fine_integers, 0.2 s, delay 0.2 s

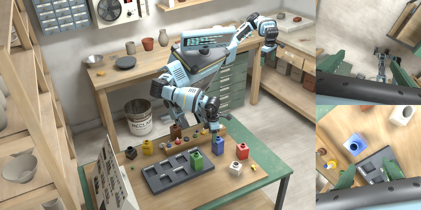R 545 -379 177, 0 0 -100, 83 -55 0, 66. L 368 364 278, 0 0 -100, 0 -100 0, 110. Base. Camera 1330 -1248 1238, -67 46 -58, 62 78 -10
54478,-37926,17674,27655,14891,-33,6575,36787,36373,27764,-31412,-1,6,11000,0,0,0

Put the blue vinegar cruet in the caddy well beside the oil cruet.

54189,-32849,15607,23361,21079,-90,6575,36774,36371,27771,-31416,0,0,11000,-17,-16,-1
